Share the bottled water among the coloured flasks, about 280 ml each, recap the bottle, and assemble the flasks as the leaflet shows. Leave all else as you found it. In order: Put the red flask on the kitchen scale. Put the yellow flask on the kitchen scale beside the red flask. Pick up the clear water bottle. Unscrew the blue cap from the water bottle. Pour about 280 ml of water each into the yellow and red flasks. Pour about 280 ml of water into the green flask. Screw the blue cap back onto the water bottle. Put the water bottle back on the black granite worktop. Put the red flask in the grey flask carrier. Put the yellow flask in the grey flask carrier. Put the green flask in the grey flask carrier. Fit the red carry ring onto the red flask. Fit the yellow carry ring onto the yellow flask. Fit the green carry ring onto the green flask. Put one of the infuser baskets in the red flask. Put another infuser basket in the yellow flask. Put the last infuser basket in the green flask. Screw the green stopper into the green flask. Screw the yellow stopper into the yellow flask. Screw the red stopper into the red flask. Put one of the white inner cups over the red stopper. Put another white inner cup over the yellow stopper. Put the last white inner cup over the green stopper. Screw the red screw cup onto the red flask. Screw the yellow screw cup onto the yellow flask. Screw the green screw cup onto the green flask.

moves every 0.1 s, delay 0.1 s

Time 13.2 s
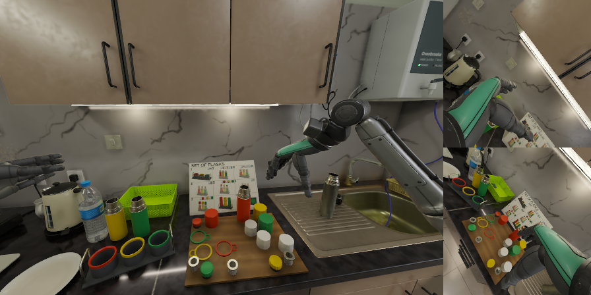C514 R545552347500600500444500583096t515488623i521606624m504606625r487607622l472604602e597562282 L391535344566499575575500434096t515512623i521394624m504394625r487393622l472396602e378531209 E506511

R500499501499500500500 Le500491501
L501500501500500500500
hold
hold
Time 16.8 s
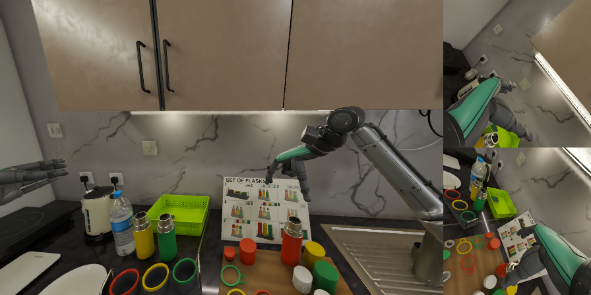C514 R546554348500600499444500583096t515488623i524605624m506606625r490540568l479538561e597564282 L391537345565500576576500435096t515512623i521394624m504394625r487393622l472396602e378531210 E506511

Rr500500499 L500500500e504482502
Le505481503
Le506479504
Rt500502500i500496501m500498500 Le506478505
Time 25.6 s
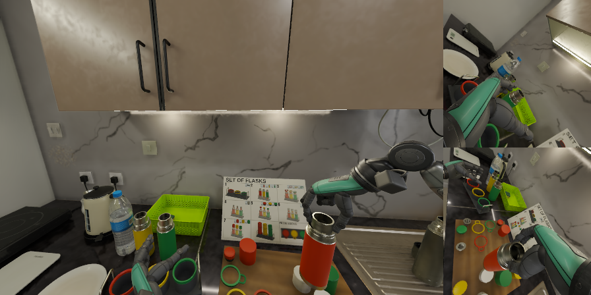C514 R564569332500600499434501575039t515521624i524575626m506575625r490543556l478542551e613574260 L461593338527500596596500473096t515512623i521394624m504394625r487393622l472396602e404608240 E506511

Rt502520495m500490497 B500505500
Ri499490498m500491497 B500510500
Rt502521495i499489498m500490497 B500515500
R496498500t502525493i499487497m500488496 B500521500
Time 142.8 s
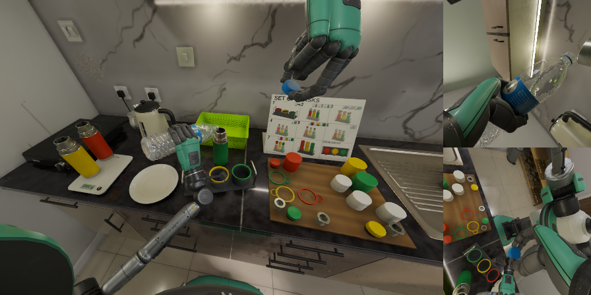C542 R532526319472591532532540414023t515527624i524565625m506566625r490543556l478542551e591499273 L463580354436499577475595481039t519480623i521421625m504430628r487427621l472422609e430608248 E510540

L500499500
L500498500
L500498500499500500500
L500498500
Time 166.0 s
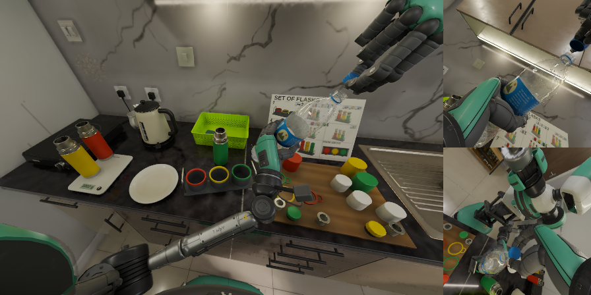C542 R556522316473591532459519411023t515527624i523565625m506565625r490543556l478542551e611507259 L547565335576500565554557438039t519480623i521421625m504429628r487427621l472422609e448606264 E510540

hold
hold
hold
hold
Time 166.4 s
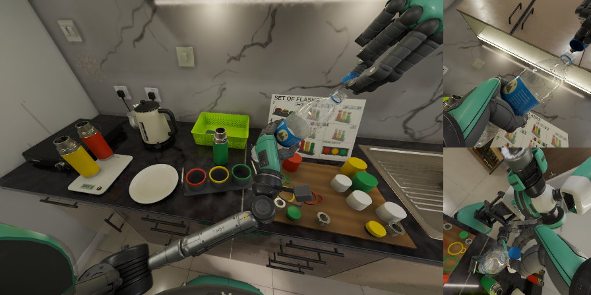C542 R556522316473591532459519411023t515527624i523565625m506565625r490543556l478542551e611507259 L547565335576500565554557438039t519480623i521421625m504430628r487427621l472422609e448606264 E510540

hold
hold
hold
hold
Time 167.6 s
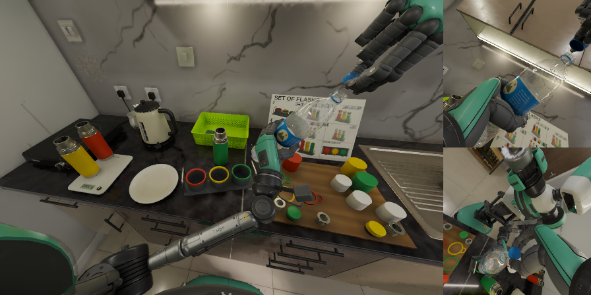C542 R556522316473591532459519411023t515527624i523565625m506565625r490543556l478542551e611507259 L547565335576500565554557438039t519480623i521421625m504430628r487427621l472422609e448606264 E510540

hold
hold
hold
hold
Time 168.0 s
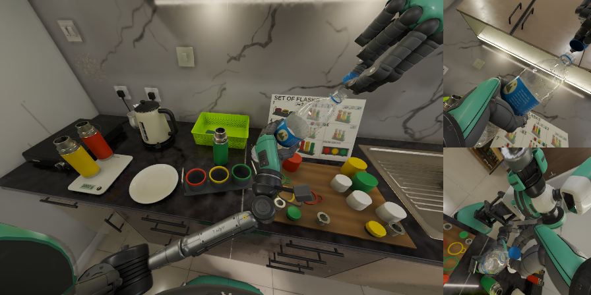C542 R556522316473591532459519411023t515527624i523565625m506565625r490543556l478542551e611507259 L547565335576500565554557438039t519480623i521421625m504430628r487427621l472422609e448606264 E510540

hold
hold
R503505503499498503500
R505510507497497505500
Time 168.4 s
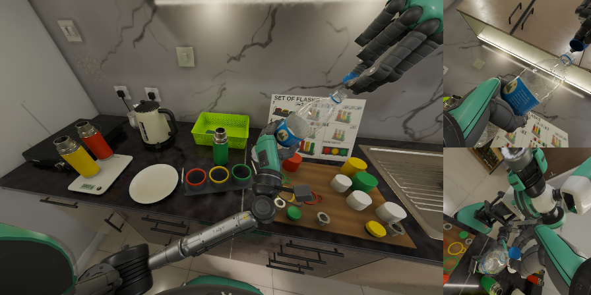C542 R557522316473591532459519411023t515527624i523565625m506565625r490543556l478542551e611508259 L547565335576500565554557438039t519480623i521421625m504430628r487427621l472422609e448606264 E510540

R505512508497497506500
R502511507498498504500
R499509505499499502500
R497507503499503501500
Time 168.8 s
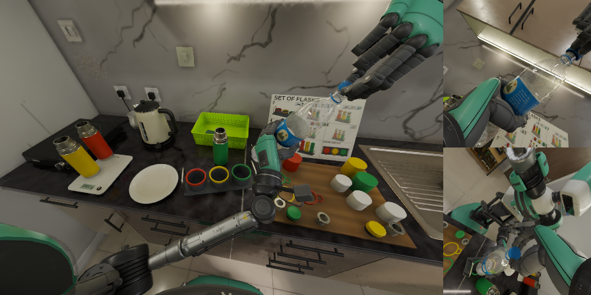C542 R558527319465590527461513409023t515527624i523565625m506565625r490543556l478542551e611511261 L547565335576500565554557438039t519480623i521421625m504429628r487427621l472422609e448606264 E510540

R497505501493520506500e509504489
R499503500486537511500e518509477
R500503500482546514500
R501502500481548515500
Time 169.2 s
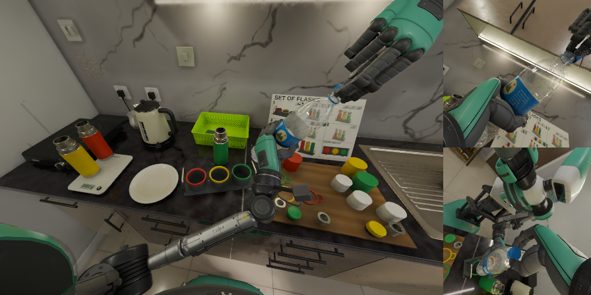C542 R557528320465590527432496427023t514527624i523565625m506565624r490543556l478542551e617514253 L547565335576500565554556437039t519480623i520421625m504429628r487427621l472422609e448606264 E510540

R500503500481549515500
R499502500481549515500
R498502500481549515500
R498502501481548515500
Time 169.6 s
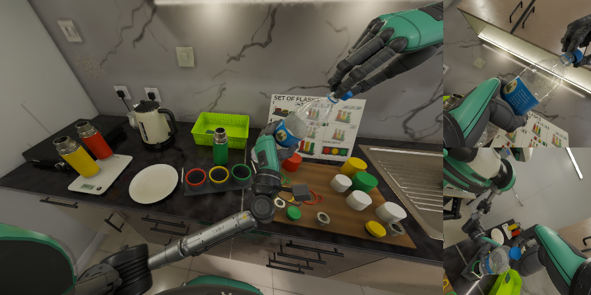C542 R557529320465590527406466494023t513527624i523565625m506565624r490543556l478542551e625523237 L547566336576500565554556437039t519480623i520421625m503430628r487427621l472422609e448606264 E510540

R499502501482547514500
R499502500483545513500
R499501500484543513500
R498501500484542512500
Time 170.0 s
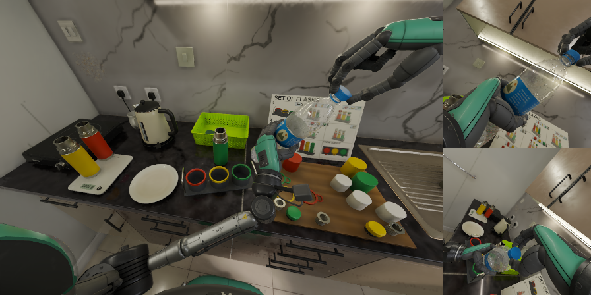C542 R557529320465590527433456560023t514527624i523564625m506565625r490543556l478542551e628528224 L547565335576500565554557437039t519479623i520421625m503430628r487427621l472422609e448606264 E510540

R498501500484541512500
R499501501484541512500t504520494i499491497m500491497
R499501501484543512500e498484507
R499501501483545513500
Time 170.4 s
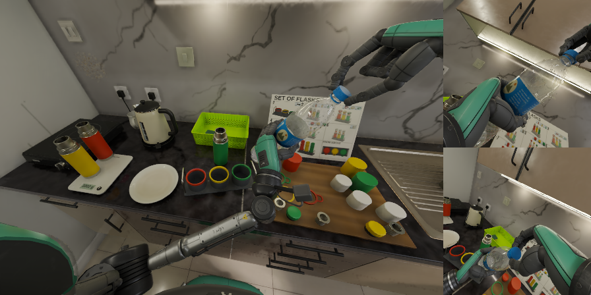C542 R557529320464590526489468594023t514527624i523564625m506565625r490543556l478542551e627525224 L547565335576500565554557438039t519479623i520421625m503430628r487427621l472422609e448606264 E510540

R499501501482547513500t504522493
R499501501481548514500
R499501501481549514500t504523492i498490497m500490496e480457533
R499501501480549514500
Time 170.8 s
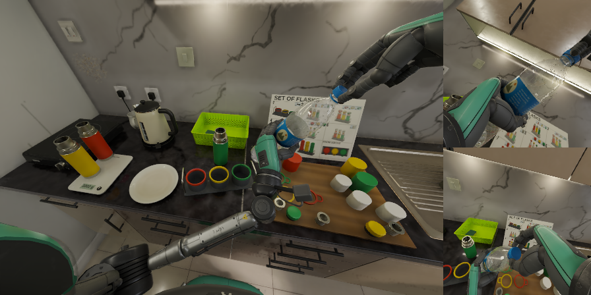C542 R557529320464589527556497583023t514527624i524564625m506565625r490543556l478542551e622511235 L547565335576500565554557438039t519479623i520421625m503430628r487427621l472422609e448606264 E510540

R499501500480549514500e472458530
R499501500480548514500
R500501500482544512500t505525492i498488497m500489496e473473524
R500502500489527507500t505526491m500488496
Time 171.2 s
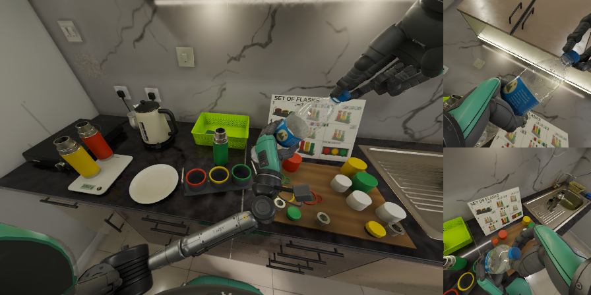C542 R557529320464589528592530525023t514527624i523564625m506565625r490543556l478542551e611497247 L547565335576500565554557437039t519479623i520421625m503430628r487427621l472422609e448607264 E510540

hold
Rt504524492m499489496
R500500499499500500500t504522493i498489496m499490496
Rt504520494i498490497m499491497
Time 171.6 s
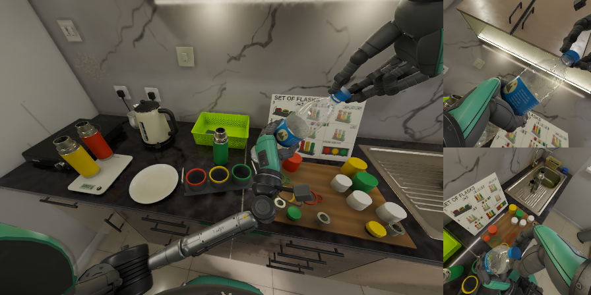C542 R557529320465589528594534508023t515527624i523565625m507566625r490543556l478542551e610495248 L547565335576500565554557437039t519479623i520421625m503430628r487427621l472422609e448606264 E510540

Rt504519495i498491497
Rt504518495
hold
Rt502512497i499495499m500495498
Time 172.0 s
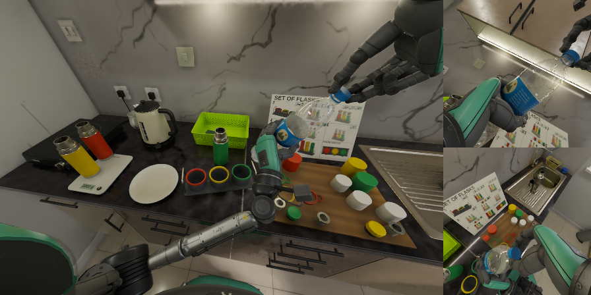C542 R557529320465590527594534508023t515527624i523565625m506565625r490543556l478542551e610495248 L547565335576500565554557437039t519479623i520421625m503430628r487427621l472422609e448606264 E510540

Rt500502500i500499500m500499500
R500500500t500499500i500501500m500501500
Rt500499500i500501500m500502500 Li500518497m501522492r501504500l500504500
Rt500499500i500502500m500502500
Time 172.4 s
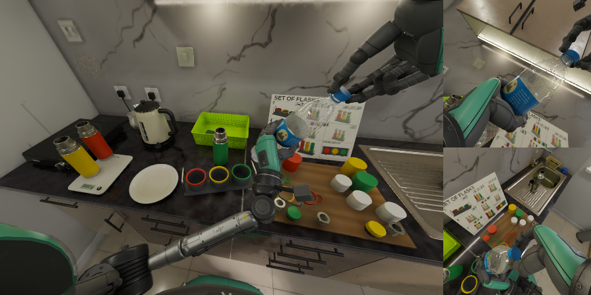C542 R557529320465590527594534508026t515525624i523566625m506566625r490543556l478542551e610495248 L547565335576500565554557437039t519479623i520421625m504430628r487427621l472422609e448606264 E510540

R499500500t500498500i500503500m500503500
R499500500503493498500t500494500i500507500m500506500r500499502l500499502 Lr500505499
R500500500510475492500r500499504l500499503
R501500499516459488500t500497500r500497505l501498505
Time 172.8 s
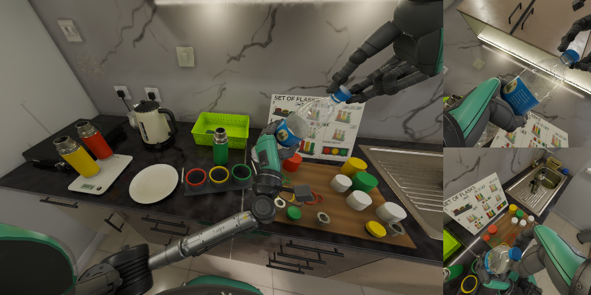C542 R557529320465590527593531517034t515522624i523571625m506571625r490542557l478541552e612498246 L547565335576500565554557438038t519479623i520422624m503430628r488427621l472423609e448606264 E510540

R501499498518453486500i501501500r500499506l500499503e527529471
R501499498519452486500
R500499499519452486500r500500504l501499503
R500500499519452486500
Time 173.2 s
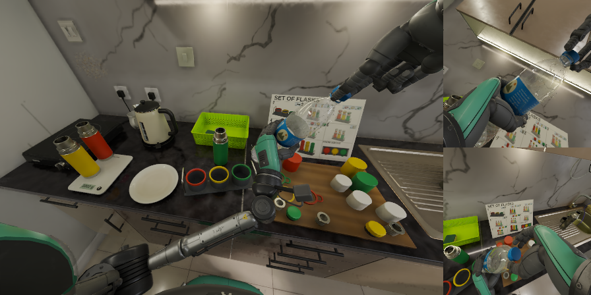C542 R557529320465590526562502578038t515520624i524573625m506573625r490541563l478540556e623512234 L547565335576500565553557438038t519479623i520422624m503430628r487427621l472423609e448606265 E510540

R500500500519452486500r500500502l501499503
R500500500519453486500
R501500500518456487500r500500501l500500501
R501499500516459489500
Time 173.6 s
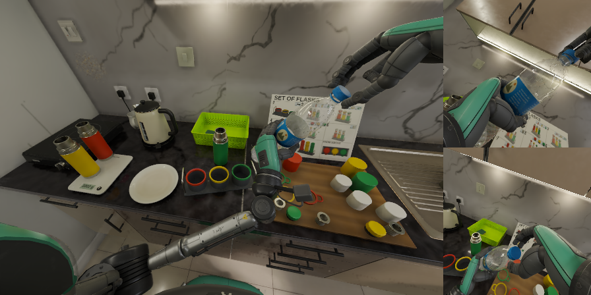C542 R557529320466590527495470595038t515520624i524573625m506573625r490541566l479539559e628526223 L547565335576500565553557438038t519479623i520422624m503430628r487427621l472423609e448606264 E510540

R501499500516460489500
R500499501516460489500
R501500501516459489500
R501500501516458488500
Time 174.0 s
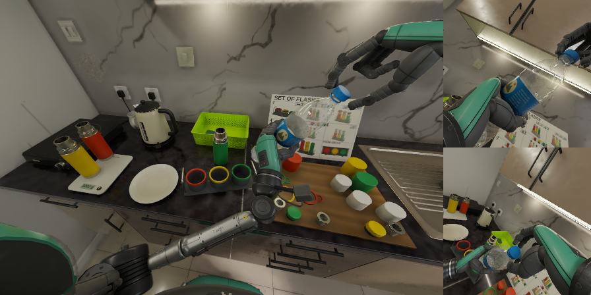C542 R557529320466590527439457567038t515520624i524573625m506573625r490540566l479539559e628528225 L547565335576500565554557438038t519479623i520422624m503430628r487427621l472423609e448606264 E510540

R500500501517456487500
R500500500518453486500e493485534
R500500500519452486500
R499499501519452486500
